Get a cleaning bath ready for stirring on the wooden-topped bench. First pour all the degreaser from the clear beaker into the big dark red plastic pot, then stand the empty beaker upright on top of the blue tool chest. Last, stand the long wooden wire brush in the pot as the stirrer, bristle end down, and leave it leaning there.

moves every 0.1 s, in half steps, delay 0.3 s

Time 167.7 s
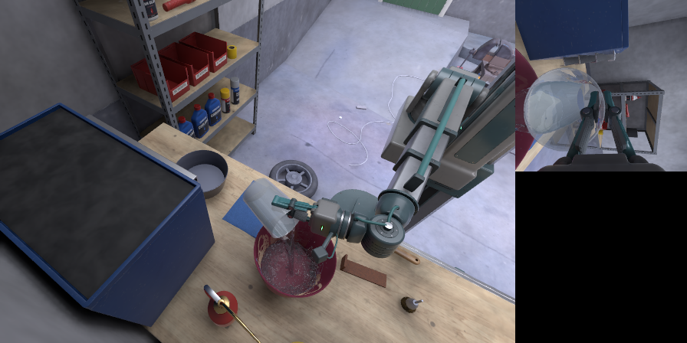C552 R519625321409514539491401513006e585616319

R514498482520500515500
R514498482522500515500
R513496480522500515500
R515498480523500517500
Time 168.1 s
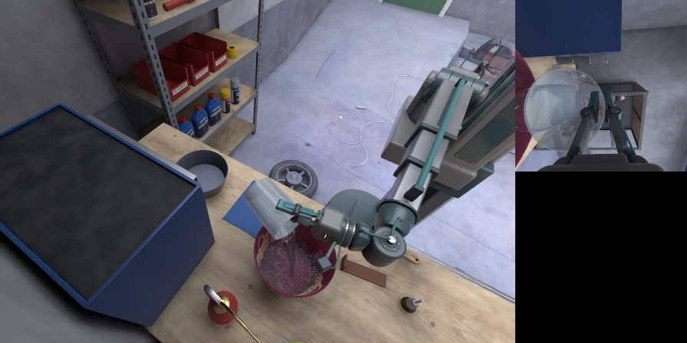C552 R521625318408501540499400502006e587622316

R515496480523500517500
R515496480523500517500
R514496482520500515500
R512498484518500514500
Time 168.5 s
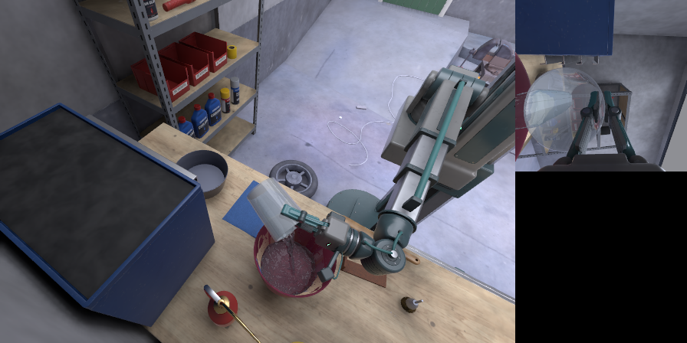C552 R523624315409487539509401488006e589628313

R509498489511500509500
R503500495507500505500
hold
hold
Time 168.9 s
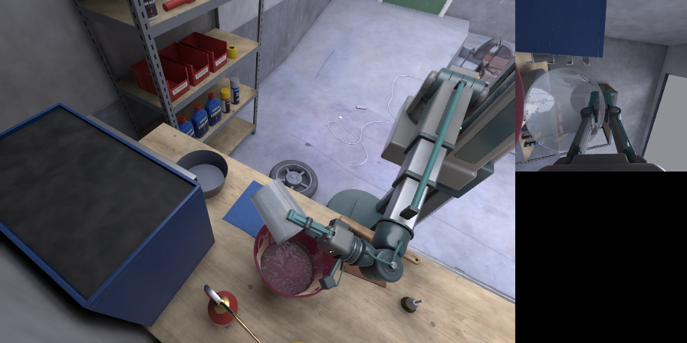C552 R526624312411474537518405476006e590635311

hold
hold
hold
hold
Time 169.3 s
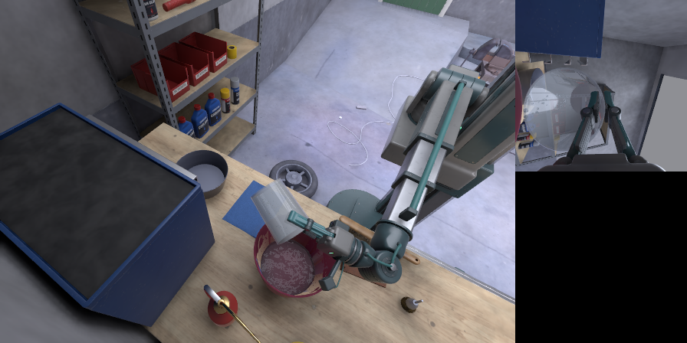C552 R526624311411472536519405474006e590636311

hold
hold
hold
hold
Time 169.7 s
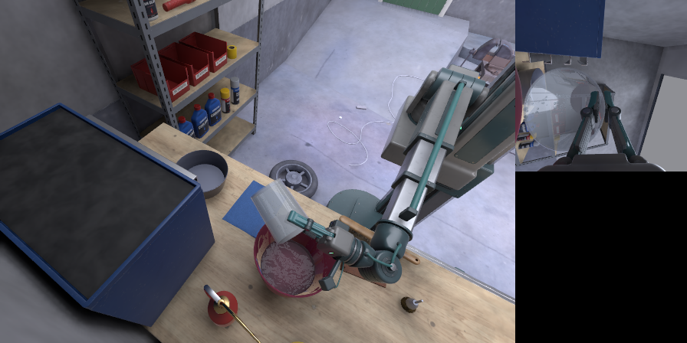C552 R526624311411472536519405475006e590636311

hold
hold
hold
hold
